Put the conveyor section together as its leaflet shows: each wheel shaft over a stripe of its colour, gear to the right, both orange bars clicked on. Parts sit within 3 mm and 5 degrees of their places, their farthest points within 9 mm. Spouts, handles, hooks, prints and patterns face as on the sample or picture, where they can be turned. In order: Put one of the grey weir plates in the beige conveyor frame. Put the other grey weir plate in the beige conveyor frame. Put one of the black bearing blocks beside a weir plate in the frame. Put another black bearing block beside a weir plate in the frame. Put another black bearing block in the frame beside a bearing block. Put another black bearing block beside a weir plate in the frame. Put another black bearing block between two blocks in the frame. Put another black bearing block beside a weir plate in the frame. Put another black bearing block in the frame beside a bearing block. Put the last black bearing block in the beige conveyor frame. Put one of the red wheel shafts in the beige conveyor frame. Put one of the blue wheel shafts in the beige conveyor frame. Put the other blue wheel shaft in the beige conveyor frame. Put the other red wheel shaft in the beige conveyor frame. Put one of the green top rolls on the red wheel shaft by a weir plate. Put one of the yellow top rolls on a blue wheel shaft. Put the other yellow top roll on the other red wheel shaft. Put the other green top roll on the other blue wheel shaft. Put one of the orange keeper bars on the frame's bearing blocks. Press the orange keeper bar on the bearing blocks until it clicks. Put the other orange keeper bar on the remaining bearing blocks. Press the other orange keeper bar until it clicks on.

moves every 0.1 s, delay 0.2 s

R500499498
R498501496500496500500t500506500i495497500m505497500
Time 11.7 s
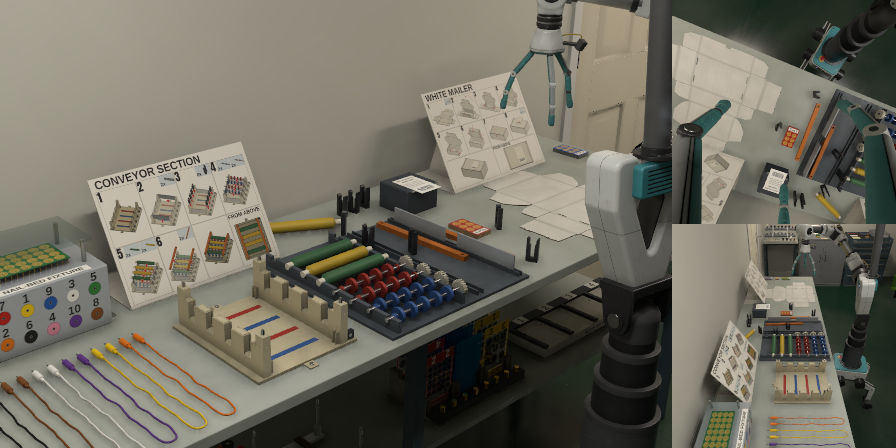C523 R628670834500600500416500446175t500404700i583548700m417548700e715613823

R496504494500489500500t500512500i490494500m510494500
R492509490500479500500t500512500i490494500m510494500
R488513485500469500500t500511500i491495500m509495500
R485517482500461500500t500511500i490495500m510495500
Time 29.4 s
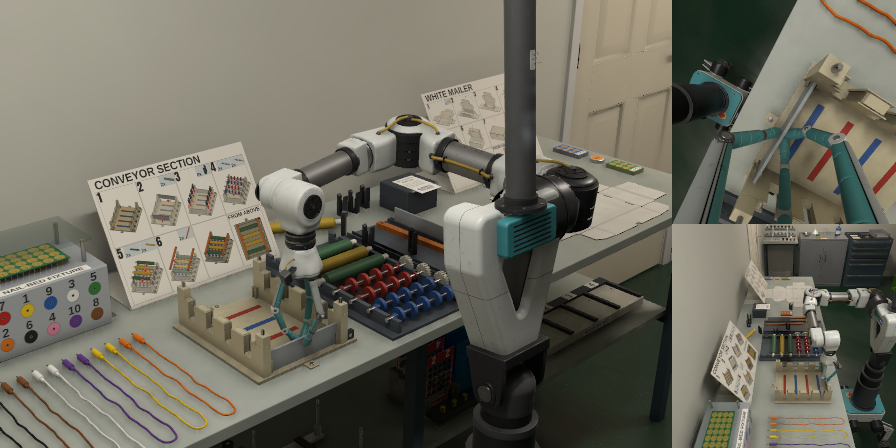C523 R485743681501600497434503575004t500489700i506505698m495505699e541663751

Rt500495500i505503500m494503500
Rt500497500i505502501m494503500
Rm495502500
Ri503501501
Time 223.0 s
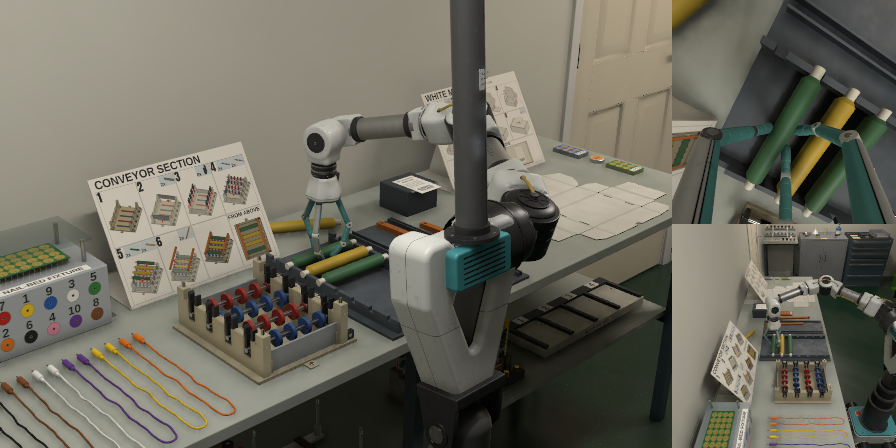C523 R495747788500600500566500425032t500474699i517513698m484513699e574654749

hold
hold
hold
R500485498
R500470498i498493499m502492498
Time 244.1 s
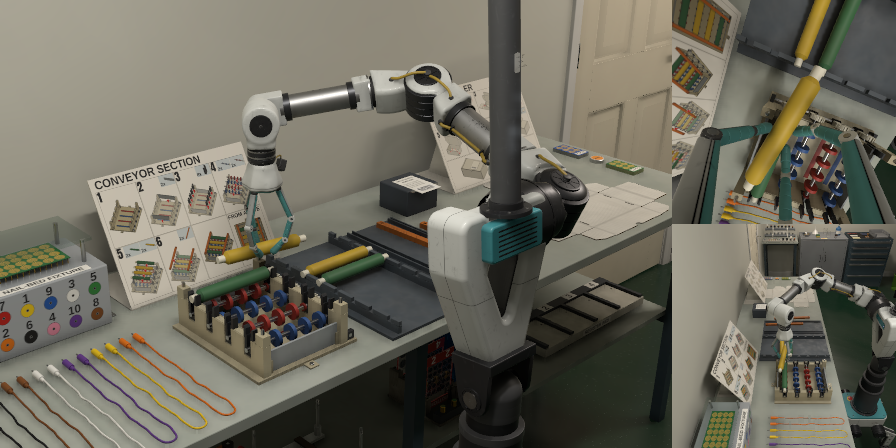C523 R463721734500600500556500417031t500474699i515512698m484512698e550636753

R494512445499491500500
R497520466
R499518485
hold
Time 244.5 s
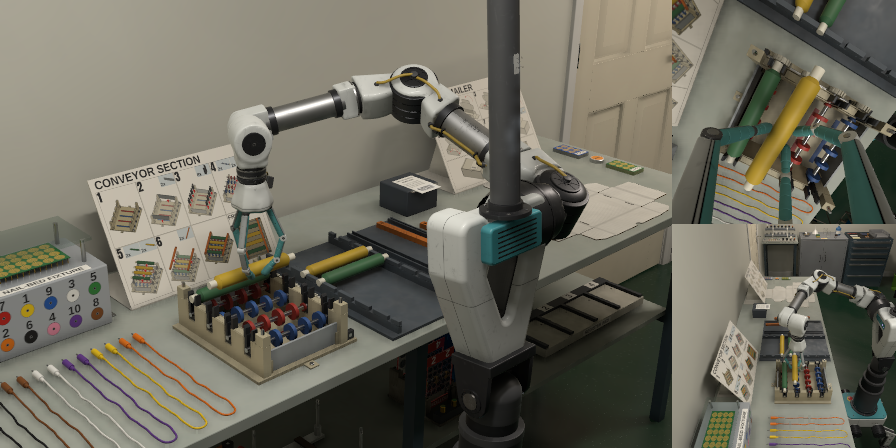C523 R459723712500600501565500424031t500474699i515512698m484512698e542635745

R500503497
hold
hold
hold
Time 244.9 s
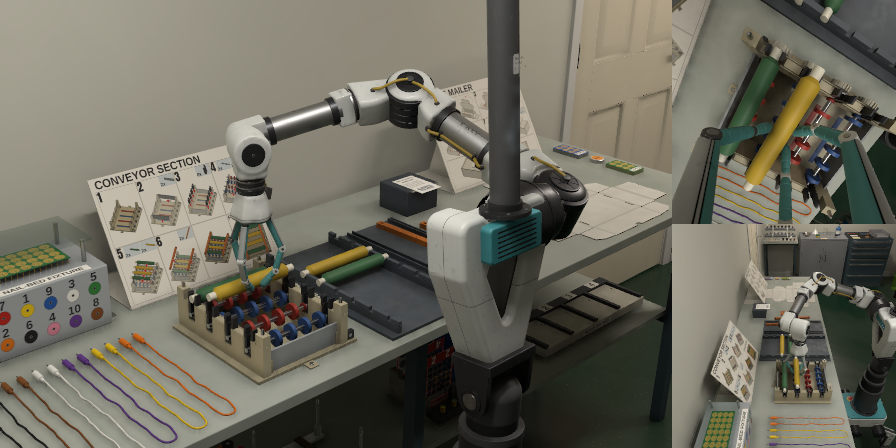C523 R459727710500600500566500425031t500474699i515512698m484512698e540638744

hold
hold
hold
hold
hold
R500499499
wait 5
R500503498501499500500
R500507498
R500511498
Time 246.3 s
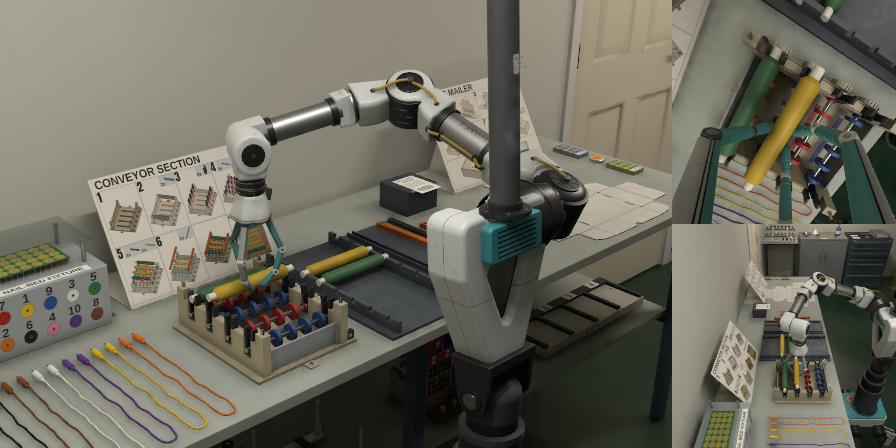C523 R459727710500600500566500425031t500474699i515512698m484512698e540638744

R500512499
R500514499
R500513499
R500510499
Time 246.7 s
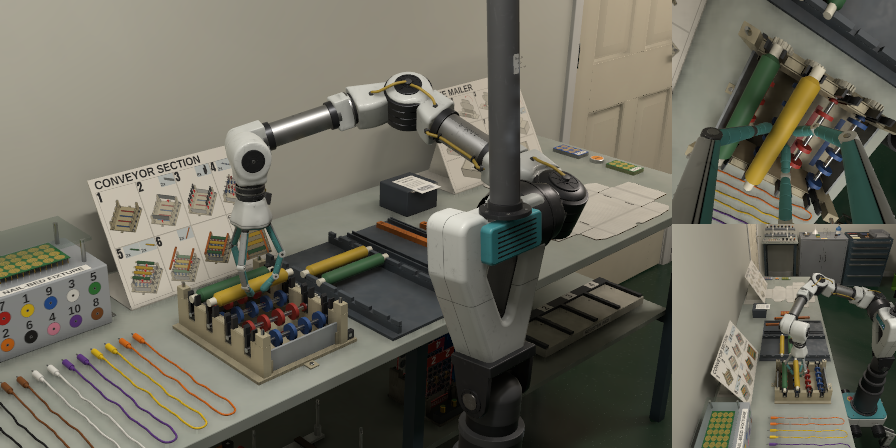C523 R459730710500600500567500426031t500474699i515512698m484512698e539639744

hold
hold
hold
hold
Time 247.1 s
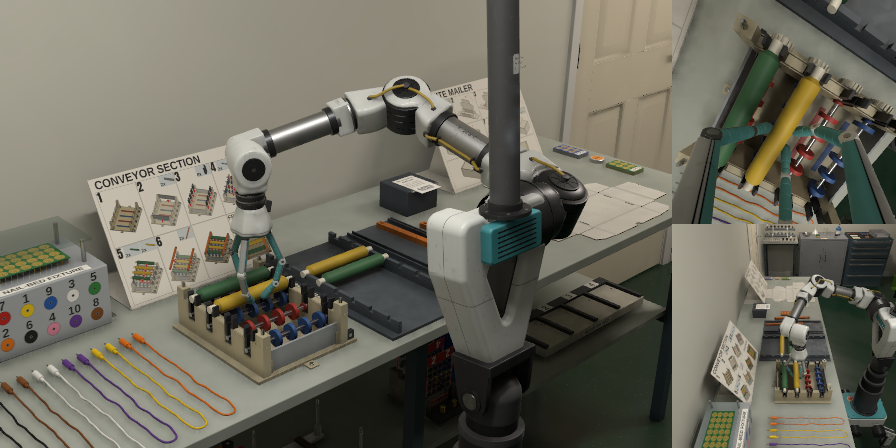C523 R459734710500600500567500426031t500474699i515512698m484512698e539641745

hold
Rt500504499i498497499m502497499
Rt500499500i500500501m500500501
Ri501500500m499500500
Rt500498500i502501500m498501500
Rt500498500i502501500m498501500
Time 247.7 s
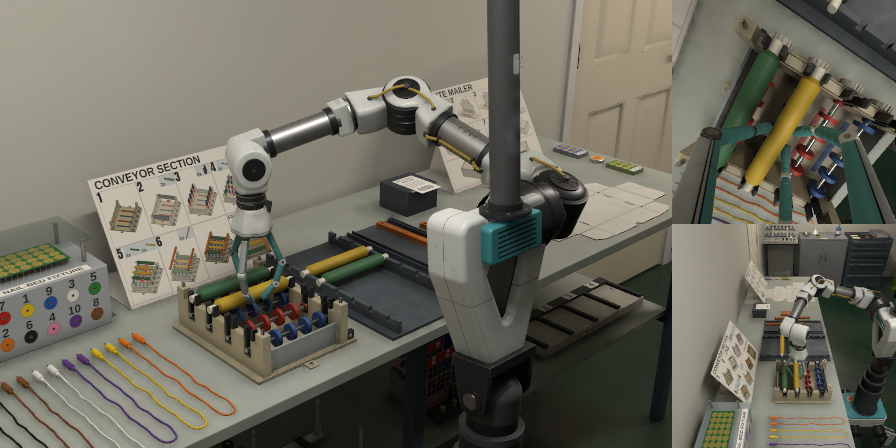C523 R459734710500600500567500426031t500473699i515513698m484513698e539641745

Rt500497500i503501500m497501500
Rt500496500i509503500m492503500
Rt500498500i509502501m491502501
Rt500499500i508502501
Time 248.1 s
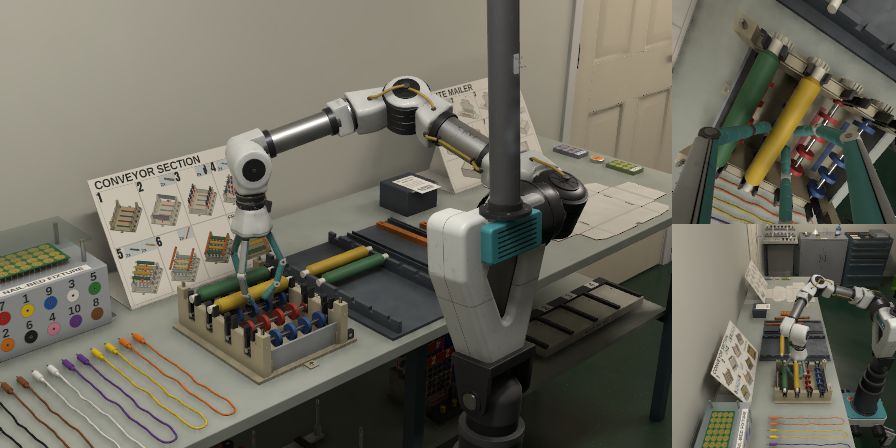C523 R459734710500600500567500426037t500470699i517514698m482514698e539641745

Rm496501501
hold
hold
R500487498t500499500i501500500m499500500
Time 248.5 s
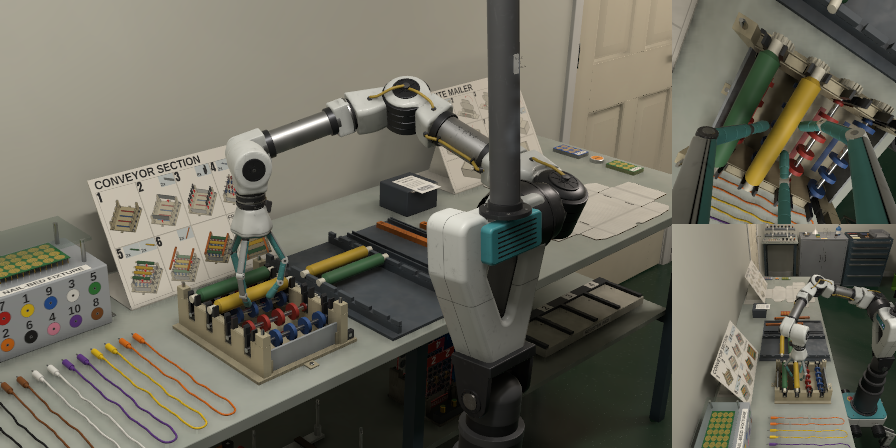C523 R459734710500600500567500426050t500468699i527517699m473516699e539641745

R502475500
R508464511
R518463525
R529473543
R537485555e547492534
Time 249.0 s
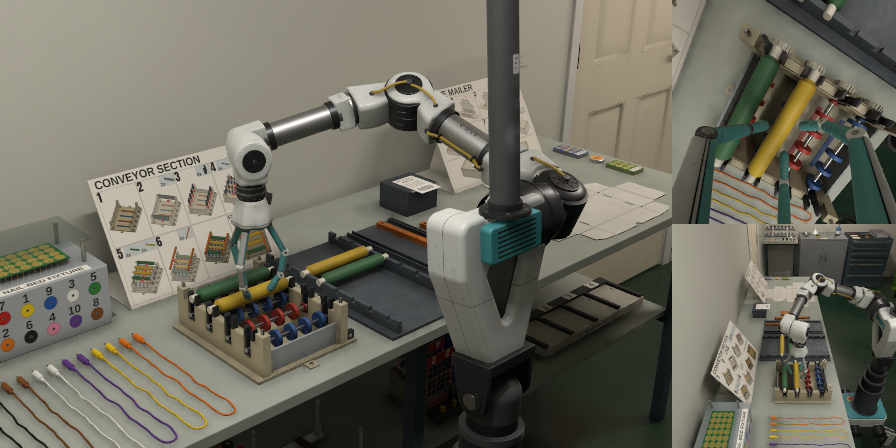C523 R460728711500600500567500426052t500467699i528517699m472516699e541638745

R542494563e551498536
R545497566500500500500e554501535
R546499567e556504533
R545499568e555505529
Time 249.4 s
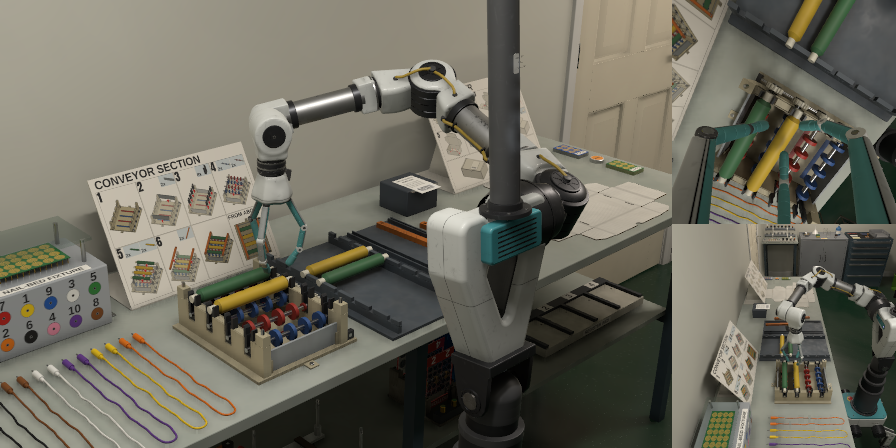C523 R470722727500600500567501425052t500467699i528517699m472516699e555635755

R545499567
R545499567
R545499567
R544501565
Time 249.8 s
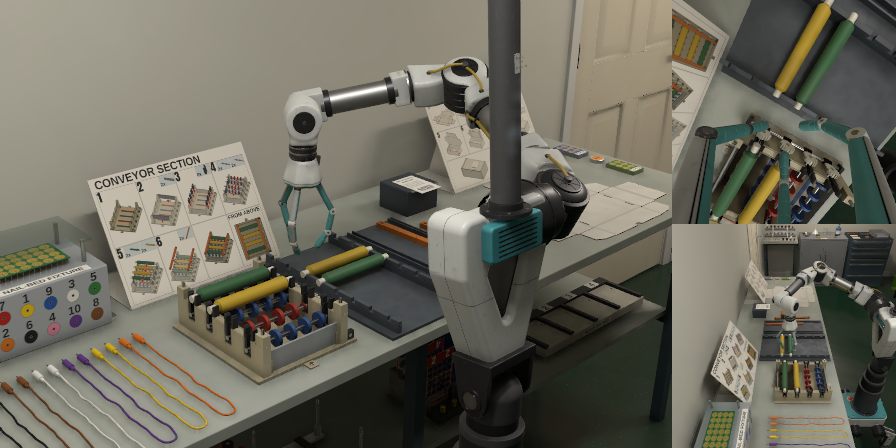C523 R486722750499600500567501426052t500467699i528517699m472516699e573636765

R537512554
R528525540e526516510
R516534524
R508535512
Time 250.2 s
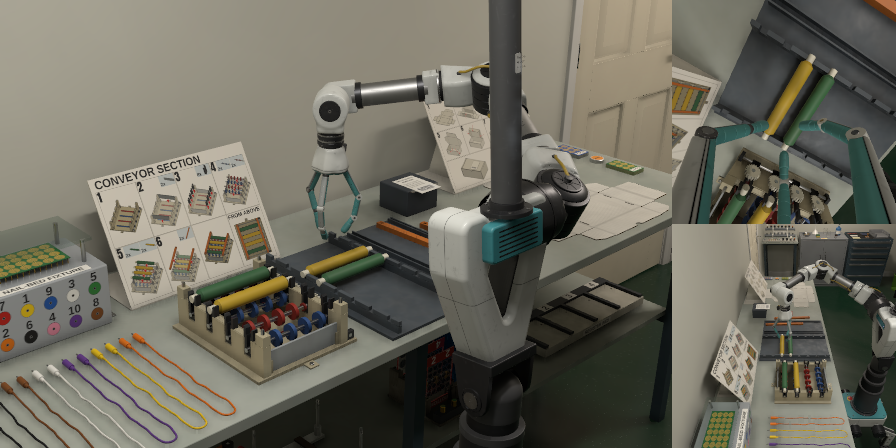C523 R500723771499600500567500425052t500467699i528516699m472516699e589639770

R503524503
R501512500501501500500
hold
hold
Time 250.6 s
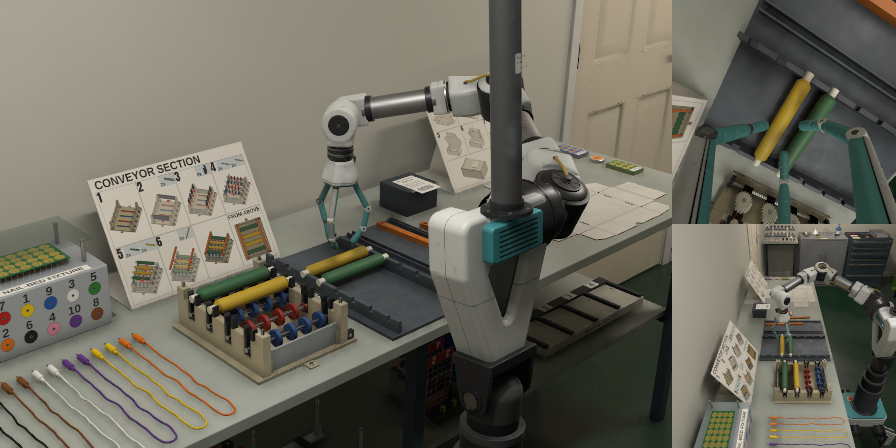C523 R505734778500600500567500425052t500467699i528517699m472516699e592644772

R500500498500500500500
hold
hold
hold
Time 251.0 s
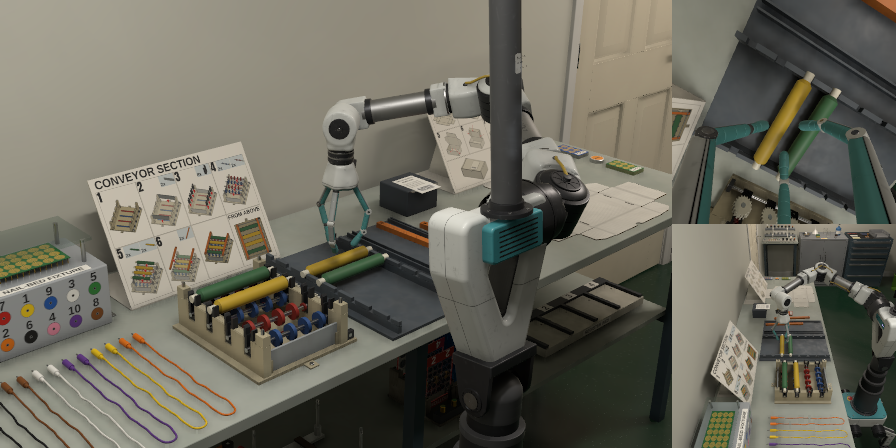C523 R505735778500600501566501425052t500467699i528517699m472516699e592645772

hold
R499507499
R499515499500500499500
R499522499
R499523499
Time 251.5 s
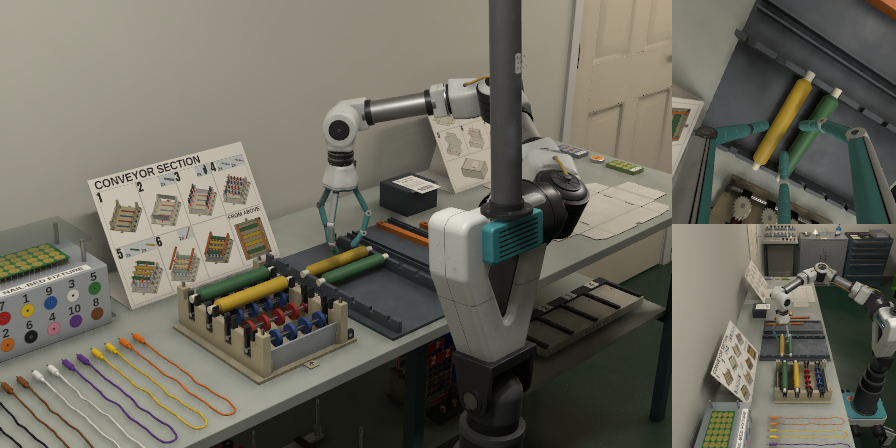C523 R504736778500600500566500425052t500467699i528517699m472516699e592645772

R500522498
R500519498
R500513498
hold
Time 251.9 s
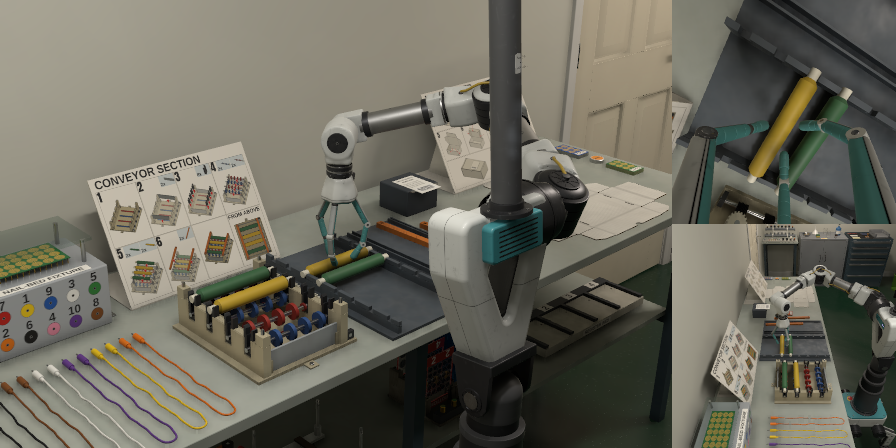C523 R504744778501600500566500425052t500467699i528517699m472516699e591648773

hold
hold
Rt500502500i498499500m502499500
Rt500508500i494496500m507496500
Rt500512500i490494500m510494500
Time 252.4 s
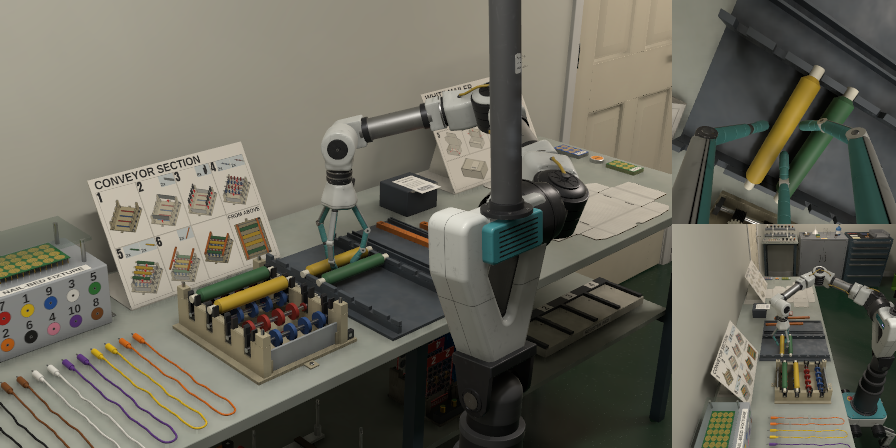C523 R504746778500600500566500425052t500467699i528516699m472516699e590650773

Rt500512500i490494500m510494500
Rt500501499i498498499m502498499
Rt500505497i495496497m505495497
Ri495495497m505495497
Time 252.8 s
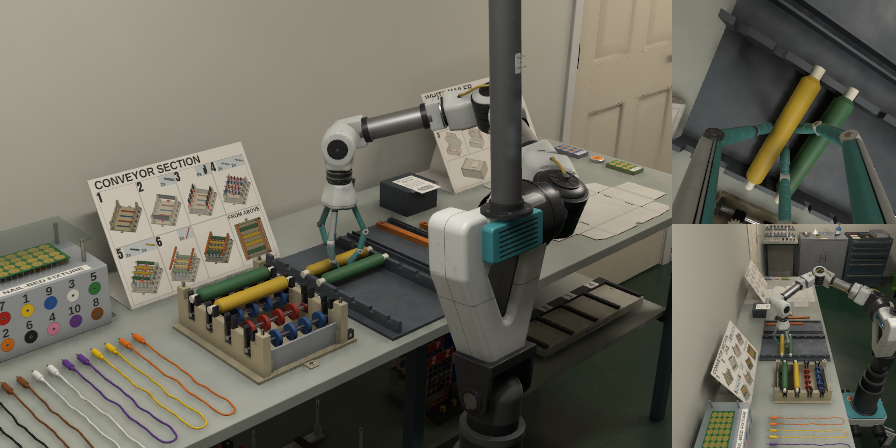C523 R504746778500600500566500425035t500474700i519513700m480513700e590650773

Rt500510498i493494498m508494498
R500498499
Rm505494499
Ri497494499m503494499
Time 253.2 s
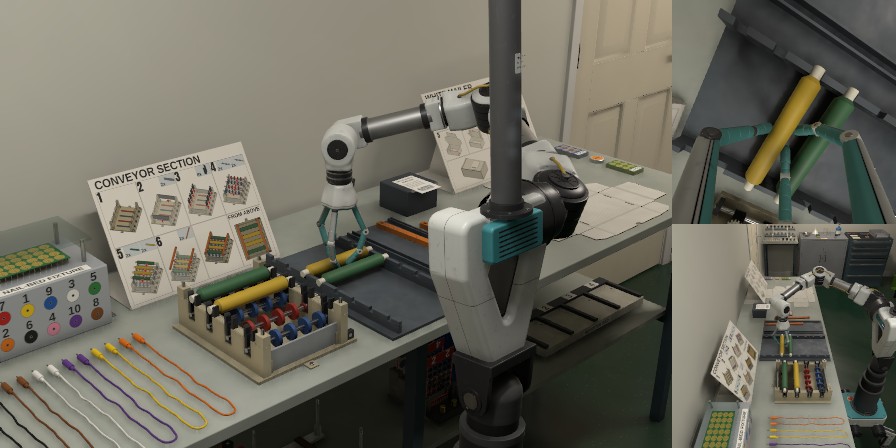C523 R504747778500600500566500425032t500474699i517512698m484512698e590650773

hold
hold
Rm502493498
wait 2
Rt500509498i496495498m504495498
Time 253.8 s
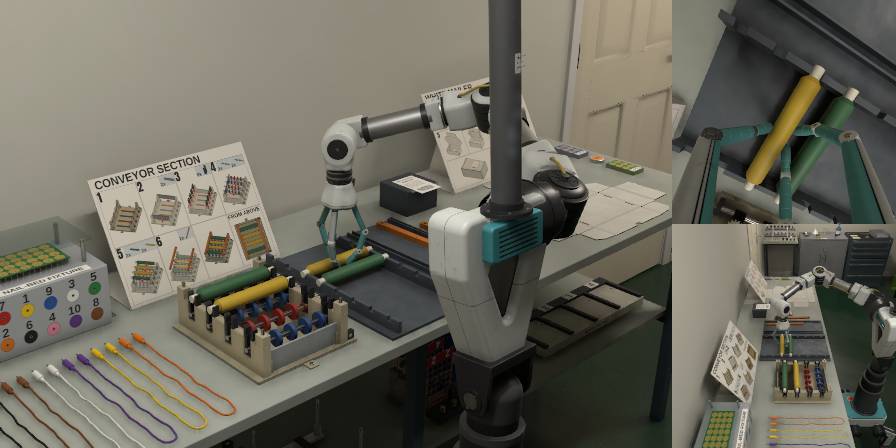C523 R504747778500600500566500425031t500474699i516512698m484512698e590650773

hold
R500498498
hold
hold
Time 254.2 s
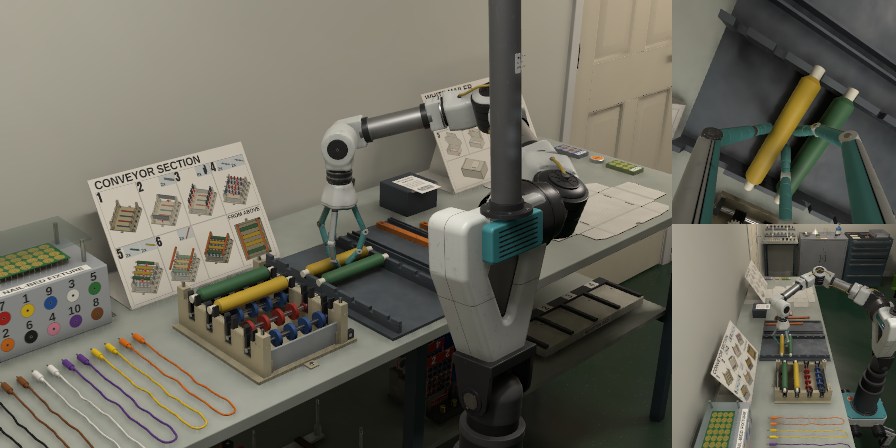C523 R504747778500600500566500425031t500474699i516512698m484512698e590650773

R500486498
R500473498
R500455498e506481496
R499443495e505475494
R493439484e499473492
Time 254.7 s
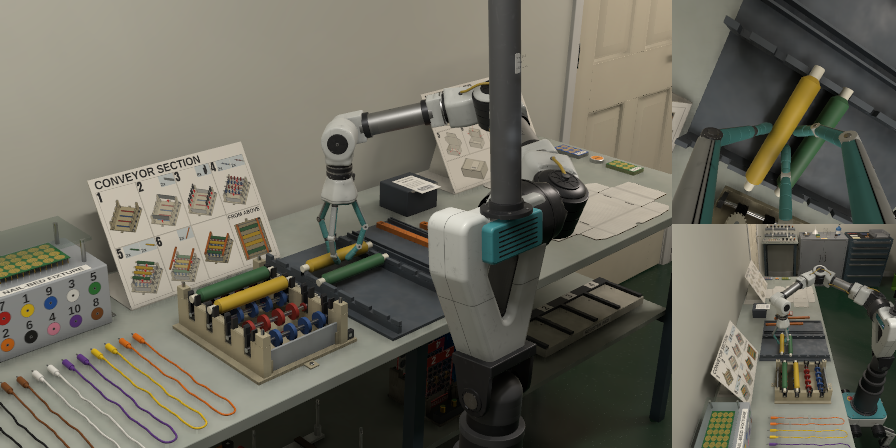C523 R504742778500600500566500425031t500474699i516512698m484512698e591649773

R488444469e492473490
R480461452i498494499m503494499
R474478438
R471491429
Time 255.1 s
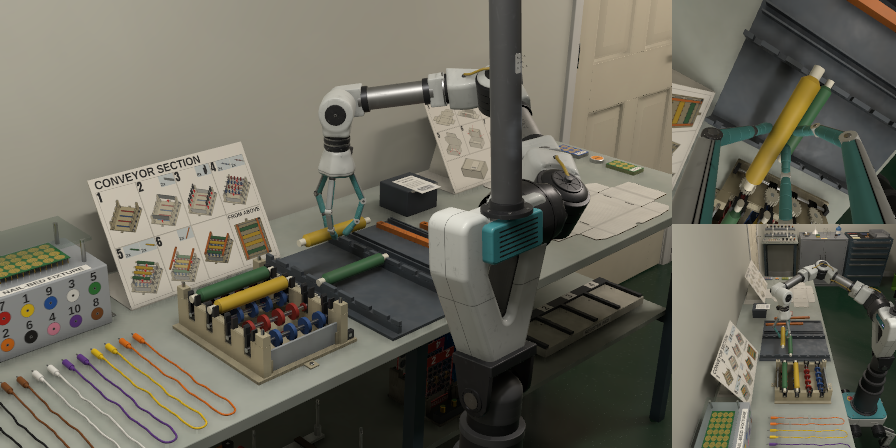C523 R502724772500600500566500425031t500474699i516512698m484512698e591640771

R469497426
R469498425
R469498425e456492480
R470499425e454491476
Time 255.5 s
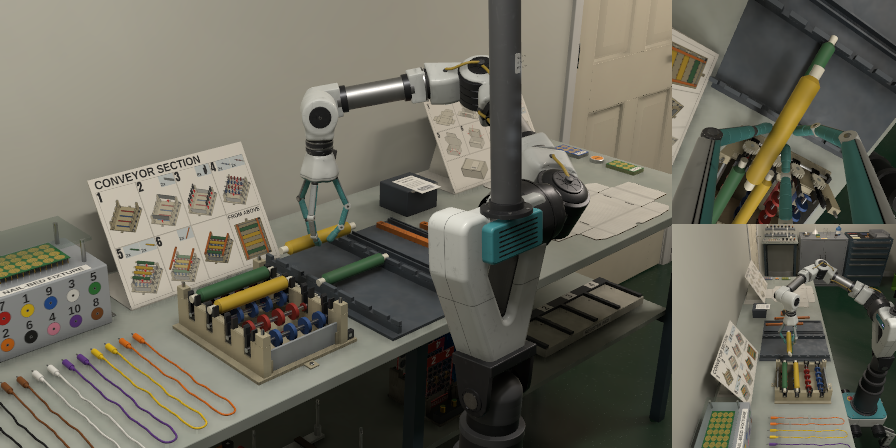C523 R492720750501600501566500425031t500474699i516512698m484512698e580635766

R469499425e455491474
R470499425
R470499425
R470501427m502493499
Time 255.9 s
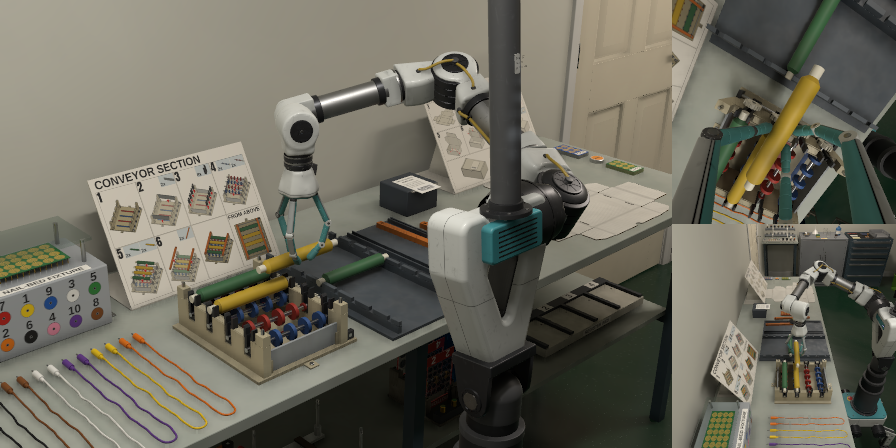C523 R481720726501600501566500425031t500474699i516512698m484512698e564632759

R472503432
R480511449
R489519469i496495499m504495498
R495517486
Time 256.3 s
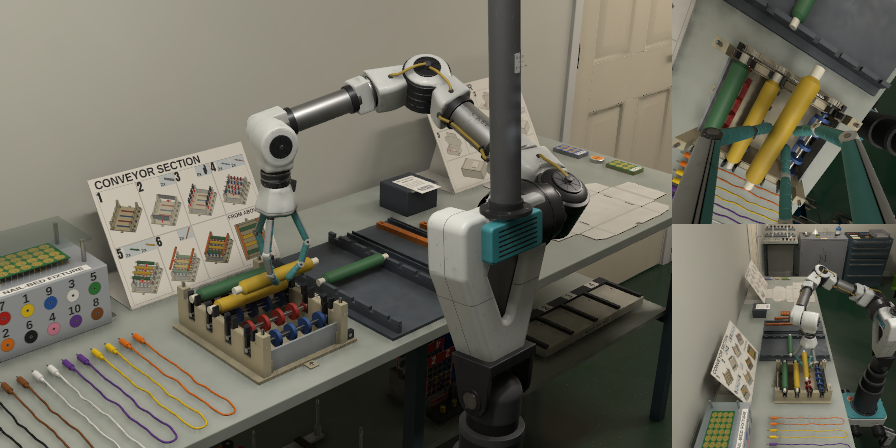C523 R471721703501600501566500425031t500474699i516512698m484512698e548630748

R499511495
hold
hold
hold
